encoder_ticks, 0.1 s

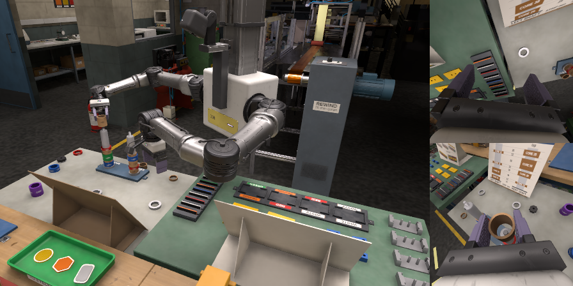R joints 71 87 -83 78 -23 77 -97, 446 -541 314, 28 85 -44, 95 -31 0, 45. L joints 86 25 -84 111 89 -96 86, 447 44 309, 0 0 -100, 0 -100 0, 94. Torso joints 392. Base. Camera 862 931 865, -56 -70 -44, -79 61 2
2851,3040,1107,2937,1792,2921,942,45,3029,2334,1097,3313,3055,960,3025,94,392,0,0,2048

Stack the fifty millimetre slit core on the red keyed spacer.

2833,3033,1098,2928,1802,2913,917,34,3029,2334,1097,3313,3055,960,3025,94,392,0,0,2048
